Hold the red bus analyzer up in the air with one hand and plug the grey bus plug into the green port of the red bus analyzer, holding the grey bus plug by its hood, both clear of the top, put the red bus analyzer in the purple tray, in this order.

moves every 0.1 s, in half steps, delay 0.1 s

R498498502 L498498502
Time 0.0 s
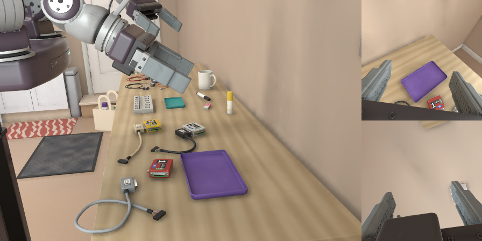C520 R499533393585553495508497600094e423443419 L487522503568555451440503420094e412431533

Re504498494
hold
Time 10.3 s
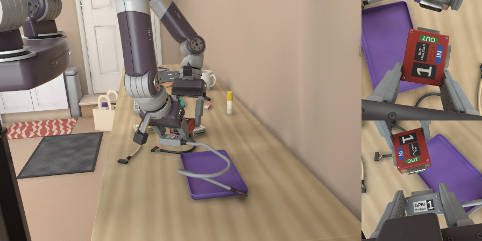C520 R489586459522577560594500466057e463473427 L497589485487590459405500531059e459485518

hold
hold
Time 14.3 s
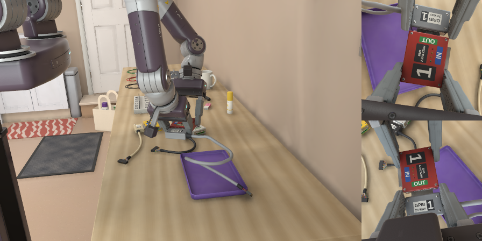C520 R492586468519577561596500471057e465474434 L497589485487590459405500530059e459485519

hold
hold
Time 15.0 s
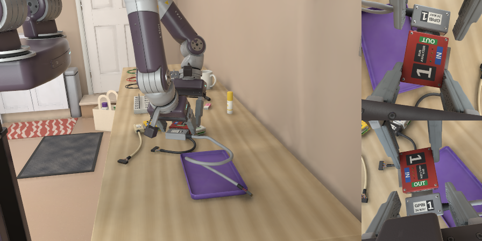C520 R492586469520576562595499470076e465474434 L497589485487590460405500530059e459485518

R496496498 L498496502
R492478486
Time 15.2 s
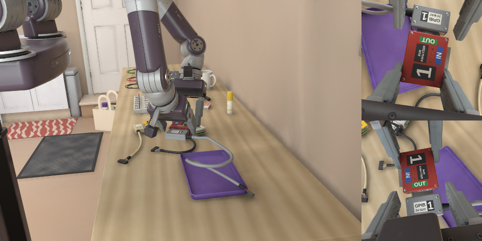C520 R492586468520576561596499470076e465474434 L497589484486590459405499531059e459485518

R485462470498500500504
R477460457492500504500
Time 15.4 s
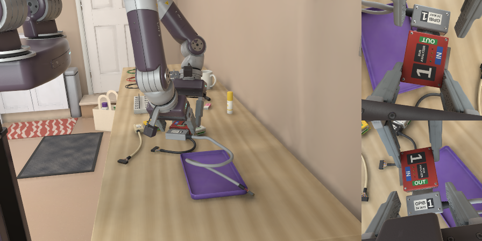C520 R491584467520576561596499471076e464472433 L497589485486590459405499531059e459485518

R471464451486500506510
R466466443478500507500 L500492502498492498500
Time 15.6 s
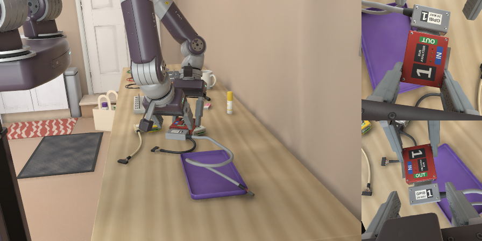C520 R489580462519578559596499470076e462467430 L497589485486590459405499531059e459485518

R460468437472500509515 L504488502498484498500
R458470437470500509500 L508486502498474496500
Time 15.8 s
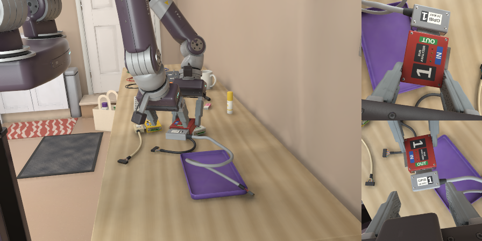C520 R485576456517583553595499470085e459461428 L497589484488590459404500528059e459485518

R460472443472500509503 L512486500496468496500
R467478455478500507500 L512488500496464496500
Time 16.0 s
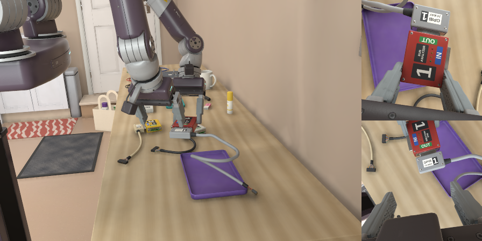C520 R481573449515589544595499470091e455454427 L498588484493590458402501519059e458482519

R477484467484500506500 L514494502498464494500
R487492482490500504500 L514504502498464494500
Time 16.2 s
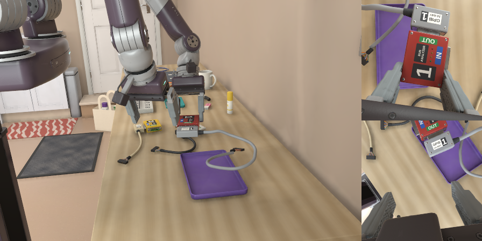C520 R477570444512592537595499470094e452450427 L500587484500590456400503505059e457480519

L514518502496466496500
L516548504496476498500
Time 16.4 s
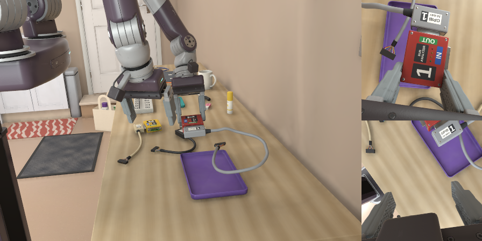C520 R476569441511594533595499470094e451448427 L501588484508590457400505491059e457479519

L518576505498488500500
L518590505498496500500
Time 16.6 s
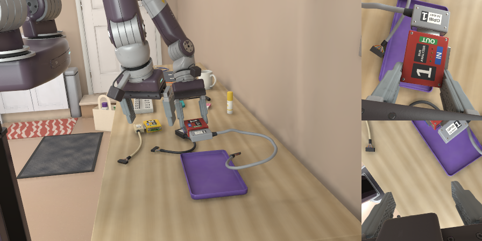C520 R476570441511594533596499470094e451448427 L503593485513590457402505481059e457484518

L516590504498498500500
L512574504498500500500
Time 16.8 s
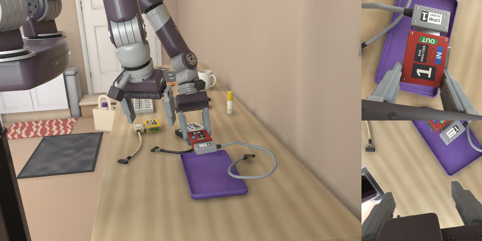C520 R476570441511594533596499470094e451448427 L505603485512590458402504480059e459494518

L508552502498500500500
L502526502
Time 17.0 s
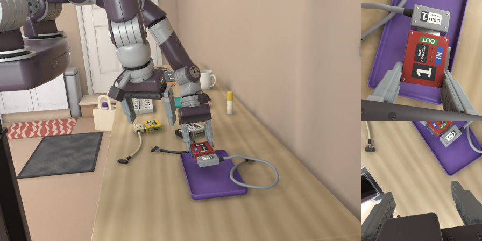C520 R476570441511594533596499470094e451448427 L507612485512590457402503479059e460503519

hold
hold
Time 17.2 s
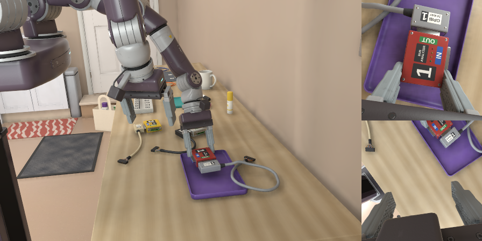C520 R476570441511594533596499470094e451448427 L507615485512590457402503479059e460508519

hold
L498498500
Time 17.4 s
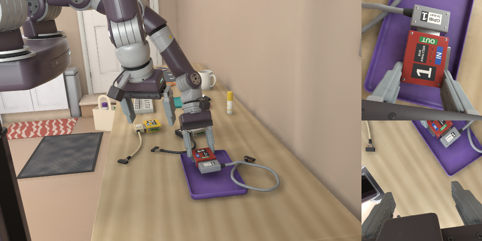C520 R476570441511594533596499470094e451448427 L507615485512590457402503479059e460508519

L498502498496500498500
L498506498
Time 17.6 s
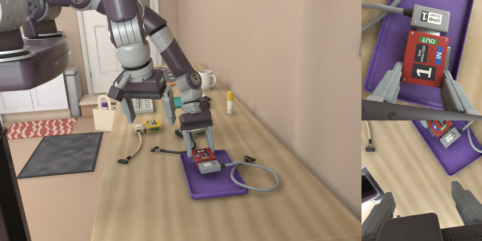C520 R476570441511594533596499470094e451448427 L508616485512589457402503479059e460508519

L498506500
L500504500
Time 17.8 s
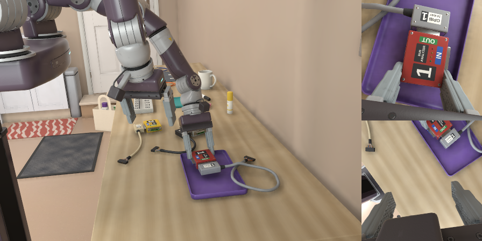C520 R476570441511594533596499470094e451448427 L507617485512589456402503479059e460509519

L498506500
L498506500
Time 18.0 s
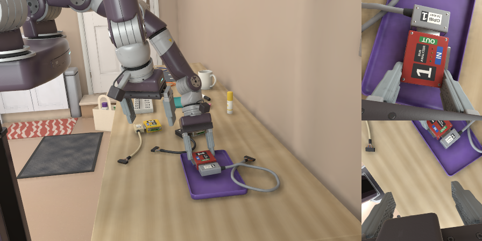C520 R476570441511594533596499470094e451448427 L508618485513589456402503479059e460510519

L498506502
L496506502
